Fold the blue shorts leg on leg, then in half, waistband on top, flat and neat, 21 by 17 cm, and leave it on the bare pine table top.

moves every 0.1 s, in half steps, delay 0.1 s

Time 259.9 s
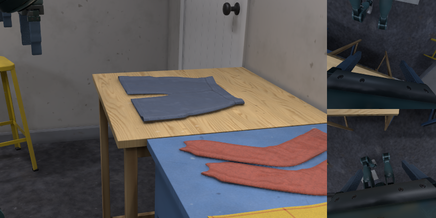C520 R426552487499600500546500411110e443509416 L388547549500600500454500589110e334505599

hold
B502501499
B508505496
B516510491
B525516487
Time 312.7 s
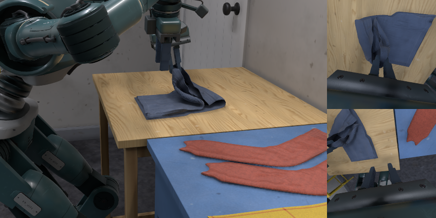C520 R501563499495598520524521405036e471531424 L511582557519598503405520477012e489515628

L465520491503498493500
L465522491503500493500
L466524493505500493500
L468524494505500493500
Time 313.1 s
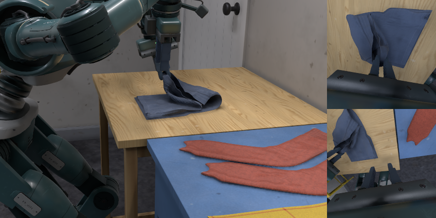C520 R501563499495598520524521405036e471531424 L502587555527596506407527477012e490514623

L472522494502500494500
L474522494502500494500
L478520496501500496500
L481518495501500496500
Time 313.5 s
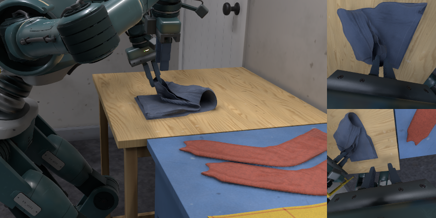C520 R501563499495598520524521405036e471531424 L496592553531595508408532477012e492515618

L484516496e503498480
L486514497501500498500
L490510498
L492510499501500498500
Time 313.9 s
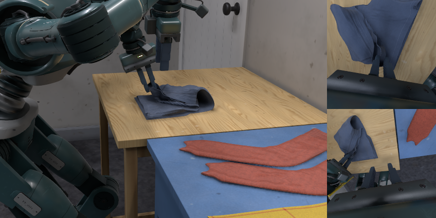C520 R501563499495598520524521405036e471531424 L493595552533594508409534477012e493515614

L494506498
L496504499
hold
hold
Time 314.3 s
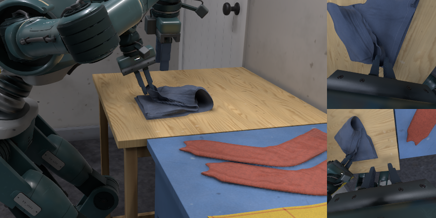C520 R501563499495598520524521405036e471531424 L492596552533594509409534477012e493515613

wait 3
L500498500
L502496501498498499500
L506492502497498501500
L508488501
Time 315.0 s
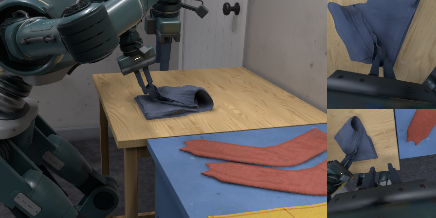C520 R501563499495598520524521405036e471531424 L492595552533594508409534476012e493515614

L510484502499500504500
L512482502
L516478504499500504500
L518474503498500506500
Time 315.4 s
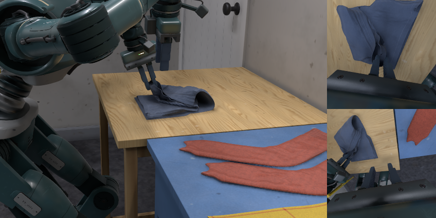C520 R501563499495598520524521405036e471531424 L495592553531595507408531476012e492514618

L524472505498500506500
L526470506498502506500
L529468507497502507500
L531470508496500509500
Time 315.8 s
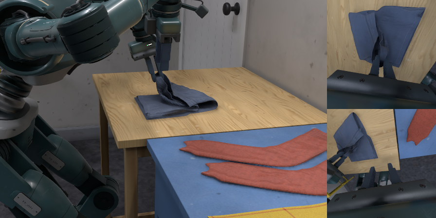C520 R501563499495598520524521405036e471531424 L500585554526596505406526476012e490513624

L533472508496500509500
L536472507497500507500
L536472507495500509500
L538472508495500509500
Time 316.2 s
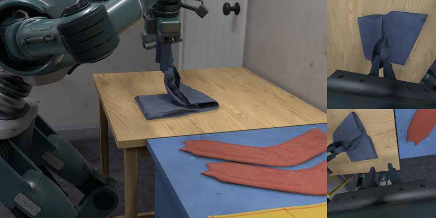C520 R501563499495598520524521405036e471531424 L508579556519598502405519476012e488514628

L539474511496500509500
L541476509496500511500
L541478509494500510500e498502506
L543484510495500509500
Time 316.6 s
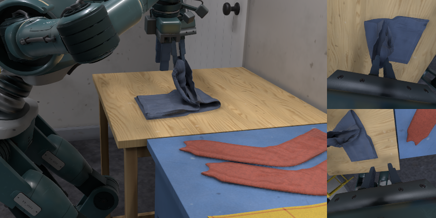C520 R501563499495598520524521405036e471531424 L517574558511599498404510475012e488516630

L541490509495500509500
L542496508496500509500
L543500510497500507500
L545504511497500507500
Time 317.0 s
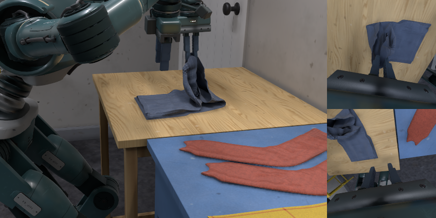C520 R501563499495598520524521405036e471531424 L526573560504600495403503475012e489518629

L545508511496500509500
L546512509496500509500
L544514508497500507500
L543514510498500506500
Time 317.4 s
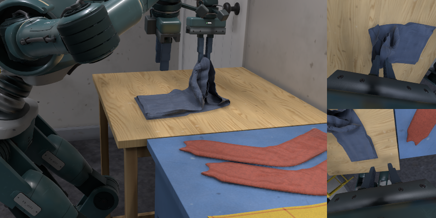C520 R501563499495598520524521405036e471531424 L535575563497600492403495475012e492522626

L541516511498500506500
L537518510497500503500
L534522507497500503500
L532524506
